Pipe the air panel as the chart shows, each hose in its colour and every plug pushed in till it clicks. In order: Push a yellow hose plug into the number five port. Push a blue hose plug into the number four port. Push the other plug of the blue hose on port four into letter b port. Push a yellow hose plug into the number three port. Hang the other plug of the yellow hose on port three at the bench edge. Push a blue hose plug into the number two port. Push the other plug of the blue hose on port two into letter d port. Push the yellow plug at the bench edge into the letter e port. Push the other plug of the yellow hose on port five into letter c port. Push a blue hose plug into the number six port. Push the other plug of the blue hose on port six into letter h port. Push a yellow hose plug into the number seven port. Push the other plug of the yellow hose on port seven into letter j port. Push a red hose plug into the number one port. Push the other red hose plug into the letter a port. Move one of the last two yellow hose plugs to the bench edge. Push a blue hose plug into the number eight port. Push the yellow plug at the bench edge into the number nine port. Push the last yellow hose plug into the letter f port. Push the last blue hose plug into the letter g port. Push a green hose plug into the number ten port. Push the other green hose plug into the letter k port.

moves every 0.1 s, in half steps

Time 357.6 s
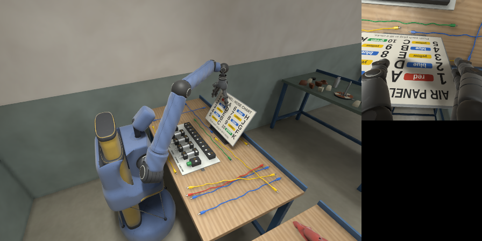C534 R577677586500600501460499591152t500408677i515590678m485590678e497614501

R497498501
R497496501
R497492501e503498505
R496484501e505490504
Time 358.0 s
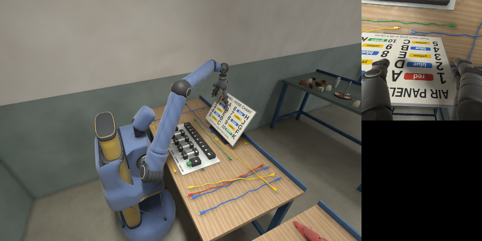C534 R577676586500600501460499591152t500408677i515590678m485590678e497614501

R496476501e505482504
R497472501e505476504
R497466501e504470506
R497458501e504464506
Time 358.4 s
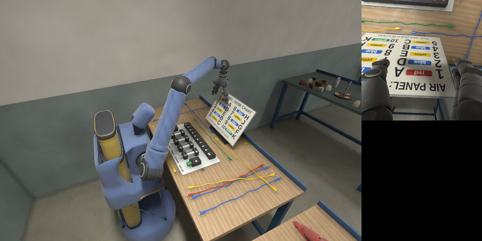C534 R577670586500600501460499591152t500408677i515590678m485590678e497608501

R496452501e502460507
R496446501e496460511
R496444501e496458507
R497446501e501458504
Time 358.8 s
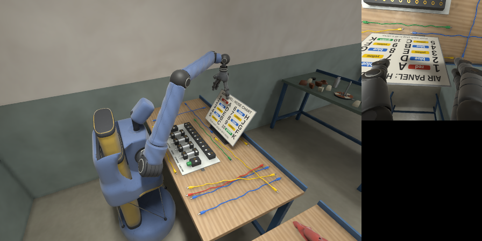C534 R577659586500600501459499591152t500408677i515590678m485590678e496599502

R498450499e505458504
R498452499e505458504
R497452501e504458506
R496450501e503458503
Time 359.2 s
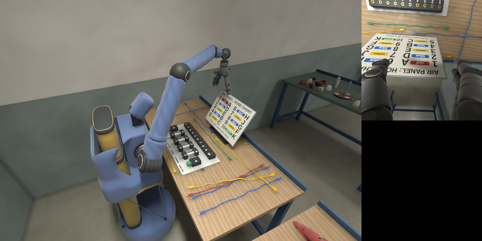C534 R577649586500600501460499591152t500408677i515590678m485590678e496589501

R496450501e503458503
R496450501e503458505
R497450501e504458506
R497450501e504458506
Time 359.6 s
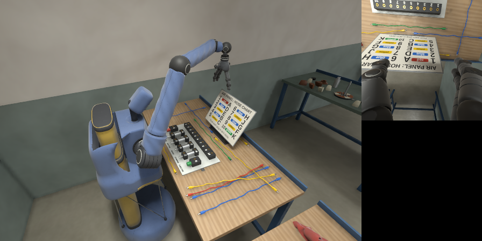C534 R577639586500600501459499591152t500408677i515590678m485590678e496579501

R497450501e503458505
R496452501e504458506
R496452501e504458506
R496450501e503458505
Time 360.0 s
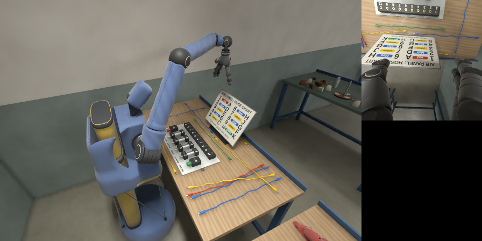C534 R577629586500600501460499591152t500408677i515590678m485590678e496569501

R497448501e503458505
R497452501e504458508
R497452501e504458506
R496450501e503458505
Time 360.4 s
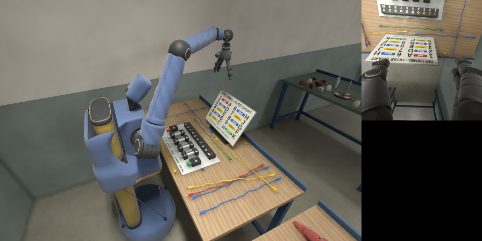C534 R577621586500600501459499591152t500408677i515590678m485590678e496559501

R496448501e503458505
R496450501e503458505
R497450501e504458506
R497452501e504460508
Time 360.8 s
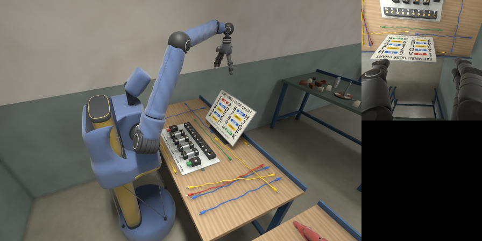C534 R577609586500600501459499591152t500408677i515590678m485590678e496549501

R496452501e504460508
R496454501e504460508
R496450501e503458505
R496450501e503458505
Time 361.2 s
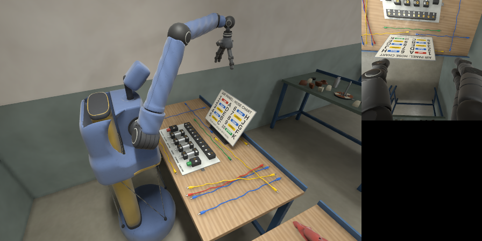C534 R577600586500600501459499591152t500408677i515590678m485590678e496539501

R496450501e502458507
R497452503e504460508
R497452503e504460508
R496450501e504460508
